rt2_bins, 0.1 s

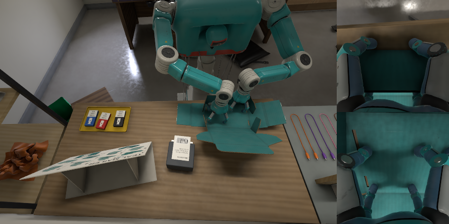R 483 -9 15, 0 0 -100, 76 65 0, 90, tips 0 -51 123, 52 0 123, 0 52 123, -51 0 123. L 425 109 14, 3 0 -100, -64 77 -2, 71, tips 0 43 123, 42 0 123, 0 -42 123, -42 0 123. Base. Camera 935 -213 810, -52 -6 -85, 0 100 -7

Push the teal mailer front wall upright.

0 128 128 139 129 128 131 76 128 128 128 128 128 128 128 128 128 128 128 128 128 128 128 128 128 128 99 128 128 128 128 128 128 128 128 128 128 128 128 128 128 128
